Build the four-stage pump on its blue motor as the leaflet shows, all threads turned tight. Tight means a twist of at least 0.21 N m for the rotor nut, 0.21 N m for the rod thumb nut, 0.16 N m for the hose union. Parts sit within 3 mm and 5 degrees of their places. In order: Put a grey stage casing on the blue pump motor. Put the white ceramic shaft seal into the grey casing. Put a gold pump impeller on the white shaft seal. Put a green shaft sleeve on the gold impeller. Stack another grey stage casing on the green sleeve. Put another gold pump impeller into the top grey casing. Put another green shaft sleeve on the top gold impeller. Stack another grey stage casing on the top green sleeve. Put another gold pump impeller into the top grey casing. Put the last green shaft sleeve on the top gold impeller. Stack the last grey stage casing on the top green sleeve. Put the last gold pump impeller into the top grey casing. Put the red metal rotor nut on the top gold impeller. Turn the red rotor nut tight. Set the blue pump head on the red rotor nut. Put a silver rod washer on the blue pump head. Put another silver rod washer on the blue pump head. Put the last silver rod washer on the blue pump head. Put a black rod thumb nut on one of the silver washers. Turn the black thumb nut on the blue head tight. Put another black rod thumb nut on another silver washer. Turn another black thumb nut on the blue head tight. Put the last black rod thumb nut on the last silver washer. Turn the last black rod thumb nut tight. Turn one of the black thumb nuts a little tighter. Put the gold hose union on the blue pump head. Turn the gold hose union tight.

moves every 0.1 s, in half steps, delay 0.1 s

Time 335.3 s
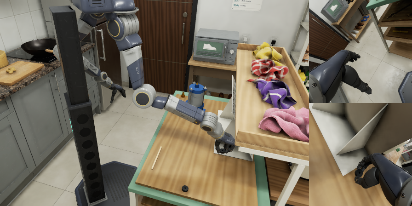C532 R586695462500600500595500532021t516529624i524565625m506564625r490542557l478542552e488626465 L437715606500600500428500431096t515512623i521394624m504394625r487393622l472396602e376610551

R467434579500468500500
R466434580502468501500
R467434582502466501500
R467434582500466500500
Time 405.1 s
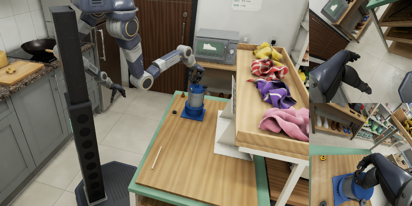C532 R564656568500600499574500568027t514525624i524568625m506567625r491540559l478540554e489626501 L437715607500600500428500431096t515512623i521394624m504394625r487393622l472396602e376610551

R498502496502396501500r499501504l500500503
R498502496500394503500r500501503l500500503
R497500497500392503500i499500500r500500502
R498498499502392501500r500500502l500500502
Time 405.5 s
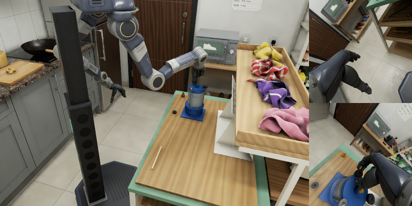C532 R564657567500600499502501600028t515525624i524568625m506568626r490541564l478539558e504619500 L437715606500600500428500431096t515512623i521394624m504394625r487393622l472396602e376610551

R500498497500394500500r500500502
R498496496500410500500r500500502
R498496496502432501500l501500501
R497498497502462501500
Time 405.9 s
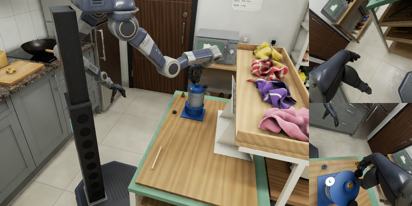C532 R564657567500600500440500580028t515525624i523568625m506568626r490540566l478539559e520605507 L437715607500600500428500431096t515512623i521394624m504394625r487393622l472396602e376610551

R497498497500488500500
hold
hold
R498498499
